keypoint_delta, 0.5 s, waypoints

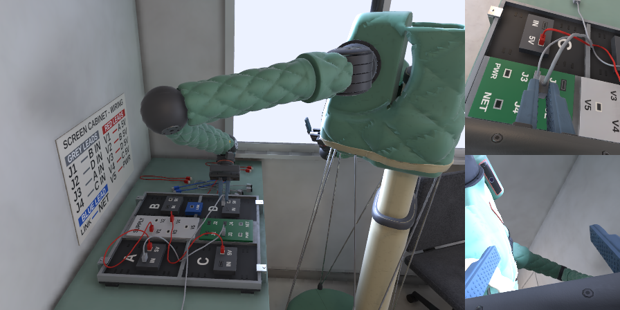R 398 486 1449, -40 -86 -31, -78 14 60, 110. L -26 640 1034, -4 68 -74, -100 1 5, 11. Base. Camera 1664, 0 41 91, 100 -1 0

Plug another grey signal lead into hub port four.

R500500499 L504572518511492491489492493 B500500500
